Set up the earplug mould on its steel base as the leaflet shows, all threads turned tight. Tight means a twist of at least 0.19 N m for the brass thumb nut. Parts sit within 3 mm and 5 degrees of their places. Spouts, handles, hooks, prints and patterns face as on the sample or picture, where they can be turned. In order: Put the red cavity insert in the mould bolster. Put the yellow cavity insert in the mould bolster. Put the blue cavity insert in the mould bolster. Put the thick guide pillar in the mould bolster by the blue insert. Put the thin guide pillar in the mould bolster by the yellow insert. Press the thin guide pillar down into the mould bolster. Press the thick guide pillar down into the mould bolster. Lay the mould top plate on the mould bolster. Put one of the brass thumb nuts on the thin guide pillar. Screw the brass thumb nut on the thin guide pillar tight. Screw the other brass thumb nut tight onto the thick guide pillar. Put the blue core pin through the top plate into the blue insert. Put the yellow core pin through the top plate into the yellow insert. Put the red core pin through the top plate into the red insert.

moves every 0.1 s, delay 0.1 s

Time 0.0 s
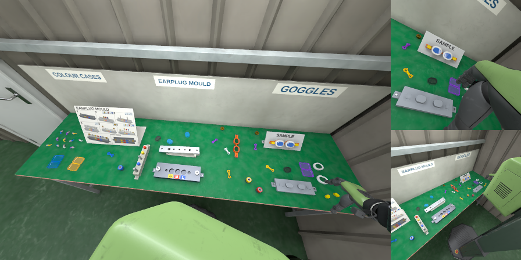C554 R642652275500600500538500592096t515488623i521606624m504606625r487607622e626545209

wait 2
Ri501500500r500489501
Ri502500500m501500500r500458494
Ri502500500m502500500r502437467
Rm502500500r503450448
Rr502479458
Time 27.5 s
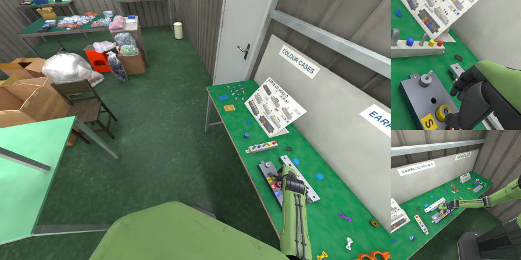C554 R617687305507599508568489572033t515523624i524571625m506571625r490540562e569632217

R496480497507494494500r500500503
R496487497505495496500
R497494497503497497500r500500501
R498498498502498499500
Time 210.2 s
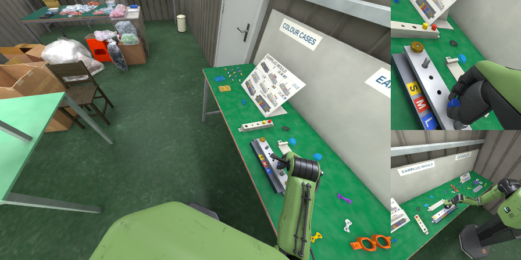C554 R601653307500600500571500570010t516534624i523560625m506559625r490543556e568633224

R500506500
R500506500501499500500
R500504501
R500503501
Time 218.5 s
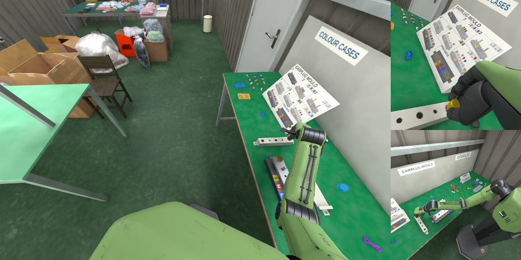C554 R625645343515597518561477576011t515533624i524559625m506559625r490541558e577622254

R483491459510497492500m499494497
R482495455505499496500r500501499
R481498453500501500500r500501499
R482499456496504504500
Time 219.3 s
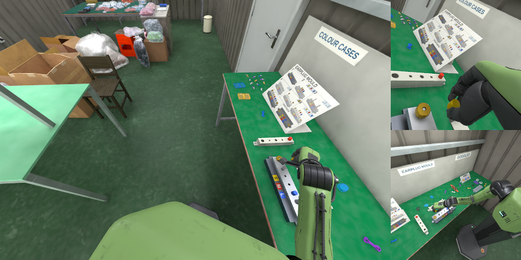C554 R612640309517597518567475570010t515533624i524558625m506559625r490543555e576629216

R492503477491513510500
R493508481492512510500
R495514486493510509500
R498516493495506506500t501511497m500496499
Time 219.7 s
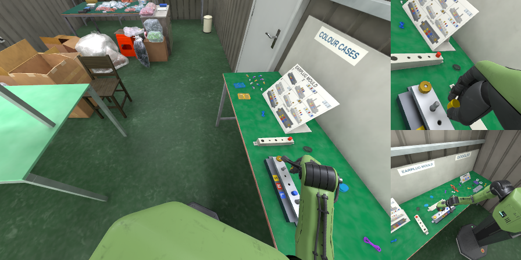C554 R608643299504600504581494559010t515533624i524558625m506559625r490543555e577629216

R500514498497502503500t501508497i499495498m500497499
R500509499
Rm500496498
hold
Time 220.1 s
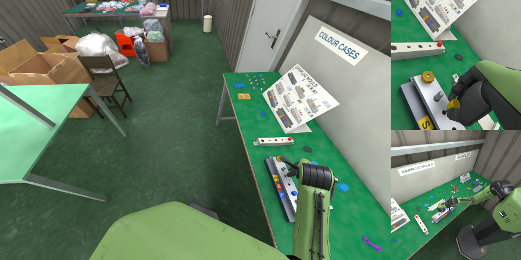C554 R607648297500600500583500556011t515533624i524558625m506559625r490543555e575630216

hold
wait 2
R500501500
R501503500500501501500
R501504500
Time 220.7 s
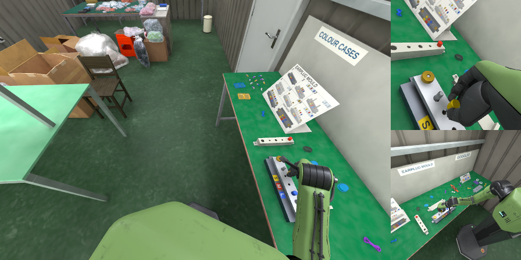C554 R607648297500600500583500556011t515533624i524558625m506559625r490543555e575630216

R500504500500500500500
R499505500500499500500
R500506500500499500500
R500506500500499500500
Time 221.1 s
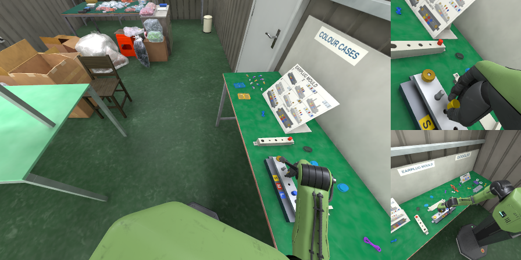C554 R608650297500600500583500556011t515533624i524558625m506559625r490543555e575630216

R500505500500499500500
R499505500
R499505500500499500500
R500505500
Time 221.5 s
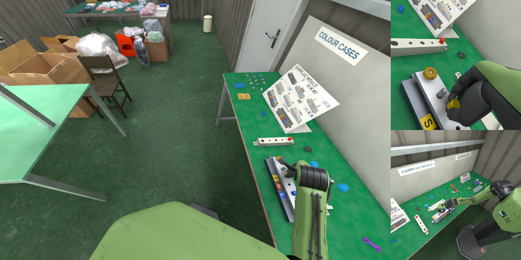C554 R608652297500600500582500557011t515533624i524558625m506559625r490543555e574630215

R500505500500499500500
R500505500
R500505500500499500500
R500504500
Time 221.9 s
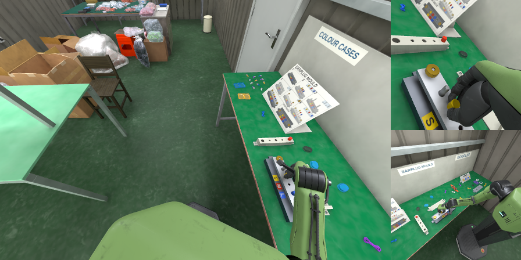C554 R608654297500600500581500558011t515533624i524558625m506559625r490543555e573631214

R500503500
hold
hold
Rt501507498i499497499m500498499
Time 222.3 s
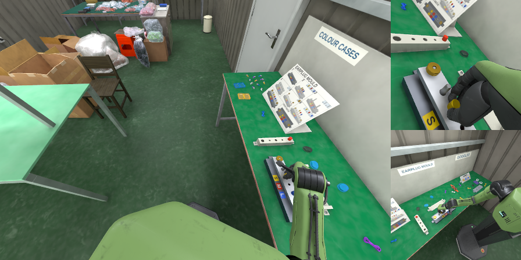C554 R608656297500600500581500559011t515533624i524558625m506559625r490543555e573631214

R500500500t500502500i500499500m500499500
R500499500t500499500i500501500m500501500
R500498500t500498500i500502500m500502500
R500492500500501500500t500497500i500503500m500504500
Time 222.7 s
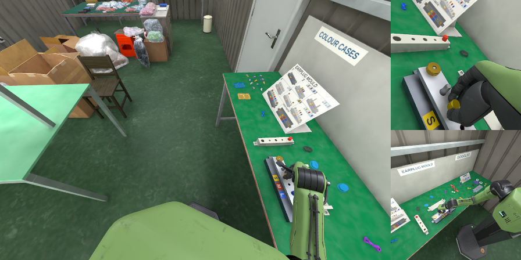C554 R608656297500600500581500559013t514531624i524559625m506559625r490543555e573631214

R500486501501501499500t500501500i500499500m500500499
R501482504503498496500t500496500i500506500m500505500r500499502
R504482508505494493500i500506500m500505500r500499505
R508486515507490491500i500506500m500505501r500499505
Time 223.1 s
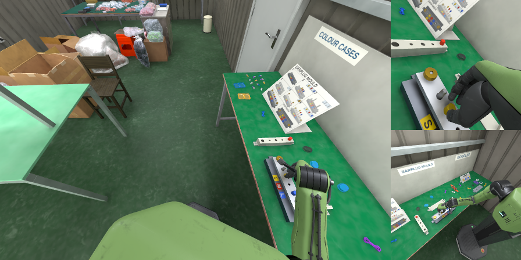C554 R608649298503600503580495560020t514529624i524563625m506564624r490542556e575630214

R511491521508488490500i500503500r500499505
R513496526510488489500t501500500r500499505
R515499528511489490500r500499505
R518500532510491491500
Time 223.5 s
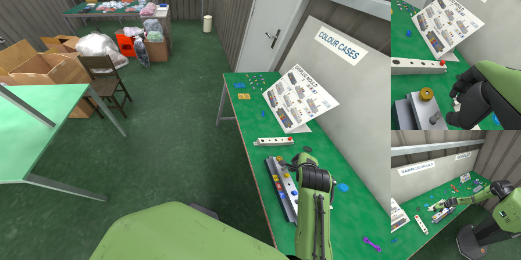C554 R613646307515598515568479570026t514526624i524567625m506567625r490541563e576629214

R521500538508494493500
R524500543505497496500
R526500546501500499500
R525500544495504505500
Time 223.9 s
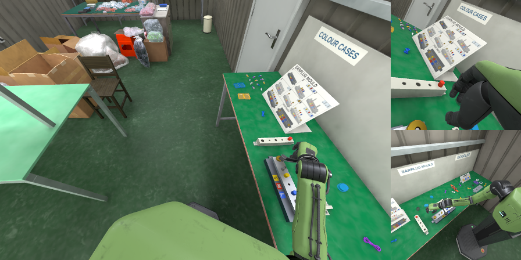C554 R622646323523593528559464573026t515526624i524567625m506567625r490540566e577629224

R523501540490506509500
R522502538487507511500
R520504535487506512500
R517506530489504511500
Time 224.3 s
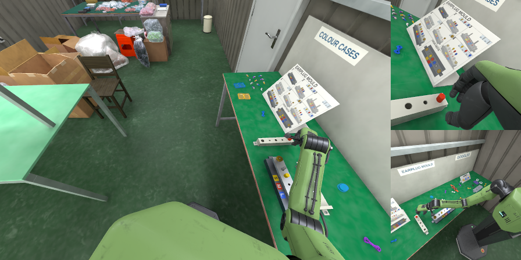C554 R632647341513598514567480572026t515526624i524567625m506567625r490540566e580622251

R514510523491503509500
R509512513494502506500
R504512505
R501508500
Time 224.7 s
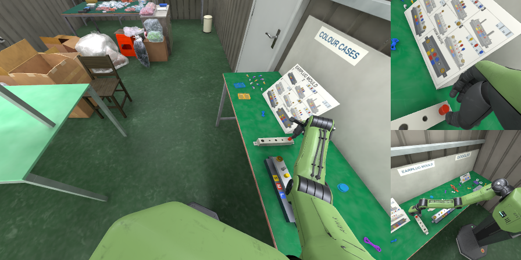C554 R637651351500600500572500570026t515527624i524567625m506567625r490540566e584608269

hold
hold
R500500500500500500500
hold
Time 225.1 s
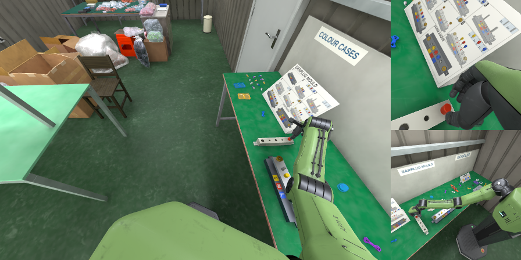C554 R637653351500600500572500570026t515527624i524567625m506567625r490540566e584607269

R500502500
R501505501
R502509502500499500500
R502512502
R501515501500499500500
